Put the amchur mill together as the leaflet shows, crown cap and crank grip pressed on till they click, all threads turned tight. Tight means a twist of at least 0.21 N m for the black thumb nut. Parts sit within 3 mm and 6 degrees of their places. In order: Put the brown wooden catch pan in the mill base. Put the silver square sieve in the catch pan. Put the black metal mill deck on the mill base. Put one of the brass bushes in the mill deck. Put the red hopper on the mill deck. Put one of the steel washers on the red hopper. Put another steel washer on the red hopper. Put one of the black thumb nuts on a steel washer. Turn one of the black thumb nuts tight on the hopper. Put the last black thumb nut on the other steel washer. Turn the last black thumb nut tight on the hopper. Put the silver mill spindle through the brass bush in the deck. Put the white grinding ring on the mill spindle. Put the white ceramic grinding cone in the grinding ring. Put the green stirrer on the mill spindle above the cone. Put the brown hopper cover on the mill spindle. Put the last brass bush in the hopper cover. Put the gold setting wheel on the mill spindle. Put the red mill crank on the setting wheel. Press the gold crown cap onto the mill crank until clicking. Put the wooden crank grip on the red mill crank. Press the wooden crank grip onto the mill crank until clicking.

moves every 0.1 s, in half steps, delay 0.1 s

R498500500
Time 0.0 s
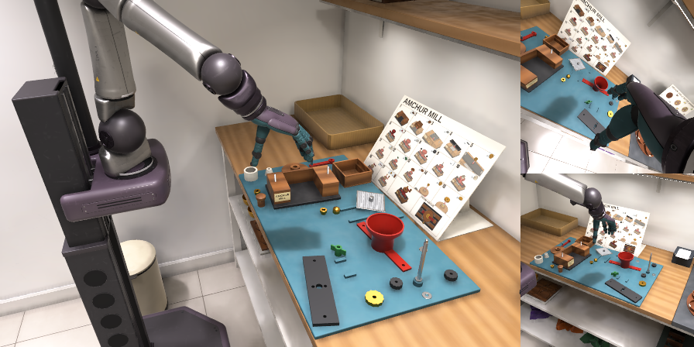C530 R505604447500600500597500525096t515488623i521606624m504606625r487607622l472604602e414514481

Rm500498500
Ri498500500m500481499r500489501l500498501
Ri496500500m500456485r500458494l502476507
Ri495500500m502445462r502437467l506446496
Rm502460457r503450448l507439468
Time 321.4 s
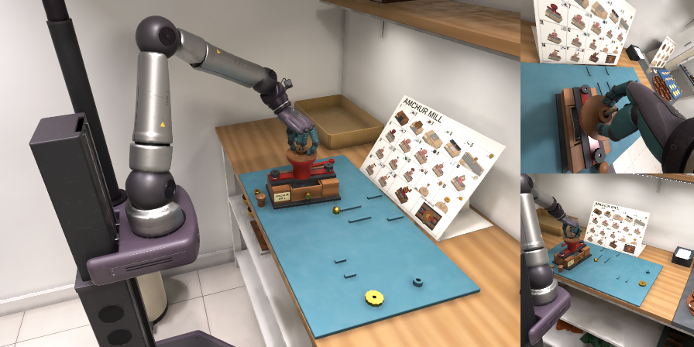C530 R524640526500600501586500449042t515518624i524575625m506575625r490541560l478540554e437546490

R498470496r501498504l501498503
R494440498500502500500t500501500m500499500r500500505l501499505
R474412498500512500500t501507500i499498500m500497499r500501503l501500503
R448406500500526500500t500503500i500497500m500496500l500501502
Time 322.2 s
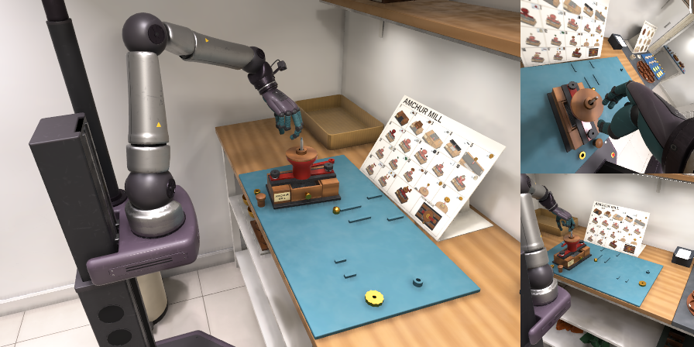C530 R511627527501600501569500428033t515524624i523572625m506572625r490540566l479539559e432543485

R382568504498596502500
R394588502500594502500i500501501l500500501
R416616502500586502500t500498500
R440640500500572502500
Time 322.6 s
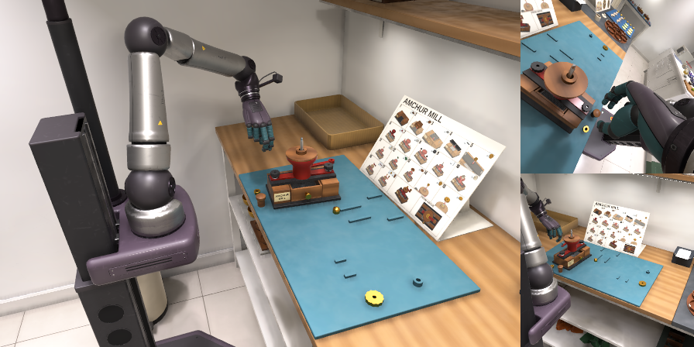C530 R493637528501600501526500403034t515523625i524572625m506571626r490540566l478539560e429546493

R464650498498548502500
R482646496
R492618496
R496588494
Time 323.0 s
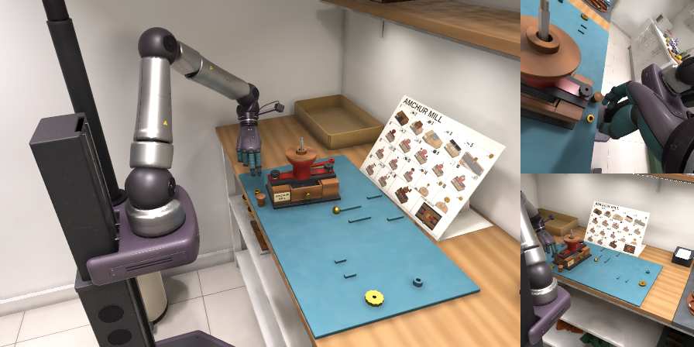C530 R488660528501600499500499400034t515522624i524572626m506571626r490540567l478539560e432555507

R498554496
R498530496
hold
hold
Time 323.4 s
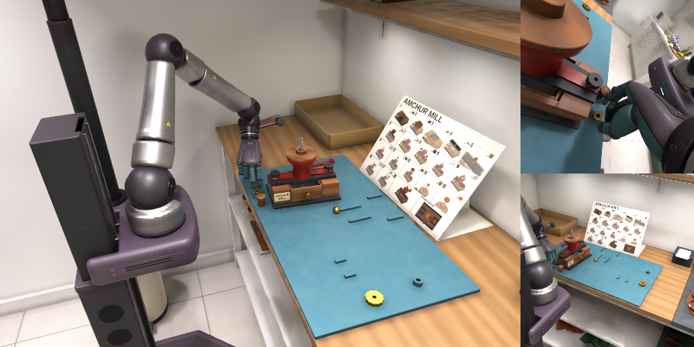C530 R487669528500600499499499400034t515522624i524572626m506571626r490540567l478539560e434560513

hold
hold
R500518498
R500534498
R498546498
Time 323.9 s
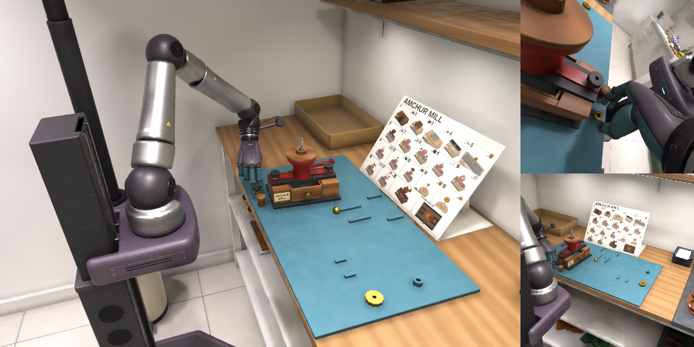C530 R487671528500600500499500400034t515522624i524572626m506571626r490540567l478539560e434560513

R498542498
R498528496
hold
hold
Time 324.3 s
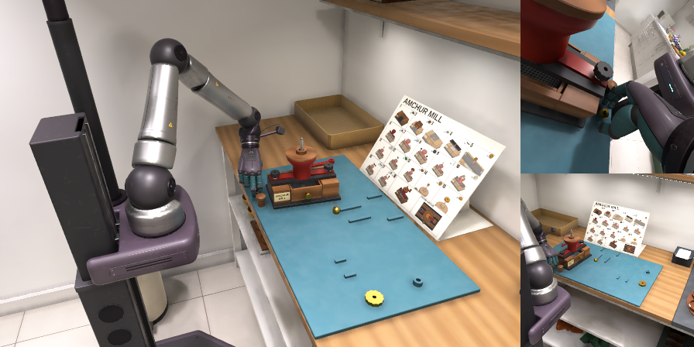C530 R487677528500600499499499400034t515522624i524572626m506571626r490540567l478539560e435563517

Rt500505500i500494500m500494500
R500500498
Rt500505500i500494500m500494500
Rt500504500i500494500m500494500
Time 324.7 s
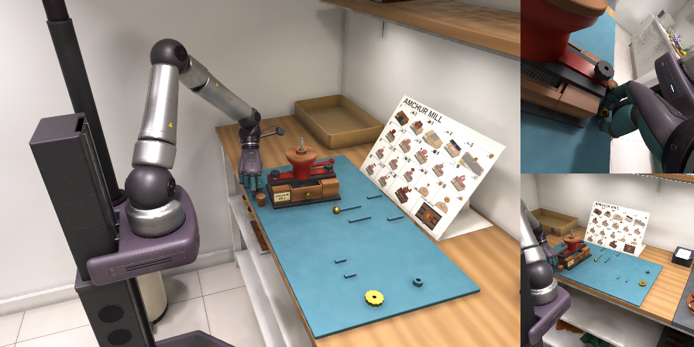C530 R487678527500600500499500400025t515527624i524566626m506566626r490540567l478539560e435564517

Rt500504500i500494500m500494500
Rt500504500i500494500m500494500
Rt500504500i500493499m500494499
Rt500503499i499497499m500497499r500500499
